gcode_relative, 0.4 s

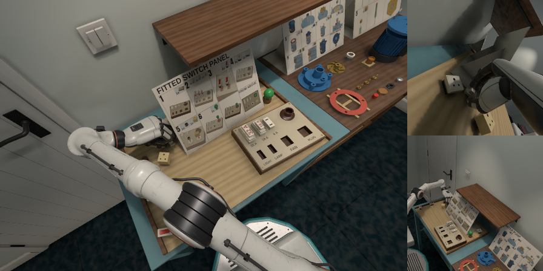R 697 157 47, -14 -38 -91, 23 -91 35, 30, tips 21 41 176, 34 92 178, 9 92 178, -14 57 94, -30 56 85. Base. Camera 262 146 701, 49 -17 -85, -46 -89 -9

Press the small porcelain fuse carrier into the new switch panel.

G91 G1 X-0.3 Y-0.2 Z-4.2 A-0.1 B0.0 C-0.6 S29.9
